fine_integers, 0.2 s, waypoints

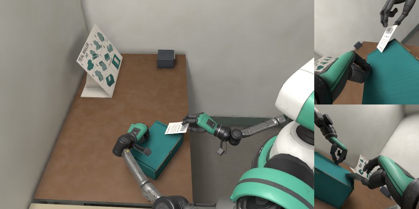R 447 -121 137, 81 11 -57, 56 8 82, 20, tips 15 30 125, 24 64 125, 6 65 125, -10 40 66, -21 39 60. L 586 17 89, 9 -38 -92, -21 90 -39, 0, tips 15 -45 120, 25 -51 126, 5 -48 124, -10 -42 60, -22 -41 54. Base. Camera 95 554 1028, 43 -56 -71, -80 -60 -2
44692,-12083,13714,15416,17682,9226,1978,1489,2986,12463,2402,6442,12532,646,6487,12542,-983,4038,6616,-2111,3919,5974,58561,1749,8876,-3424,30150,-6144,0,1548,-4485,11978,2539,-5143,12610,496,-4779,12427,-988,-4179,6030,-2151,-4057,5430,0,0,0

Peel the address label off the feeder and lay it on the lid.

44753,-16837,13891,15216,18872,9119,2069,1477,2935,12465,2404,6436,12533,645,6511,12503,-986,4039,6631,-2085,3922,5976,58576,1768,8622,-3439,30188,-6118,0,1349,-3987,12077,2443,-4954,12514,466,-5047,12573,-994,-4178,5995,-2140,-4079,5395,-2,-3,-4
